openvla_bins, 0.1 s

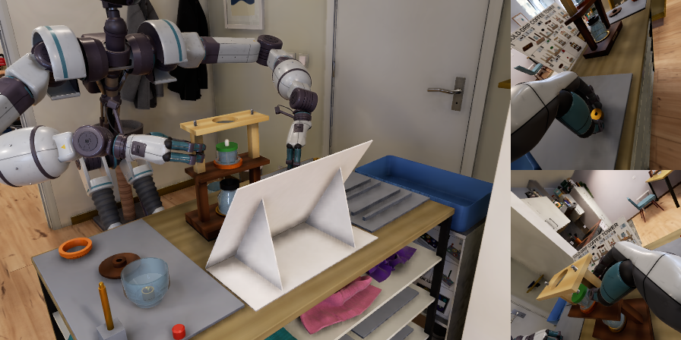R -158 -57 1061, 80 1 60, 57 29 -77, 21, tips 22 37 153, 30 79 154, 6 79 155. L 145 -11 1491, 4 93 38, 18 -38 91, 24, tips 22 -34 153, 34 -79 155, 9 -78 154. Base. Camera 588, -3 -93 -38

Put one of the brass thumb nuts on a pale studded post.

128 128 128 128 128 128 9 128 132 127 128 126 128 128 127 128 128 128 128 128 128 128 14 128 127 128 128 128 128 128 129 128 128 128 128
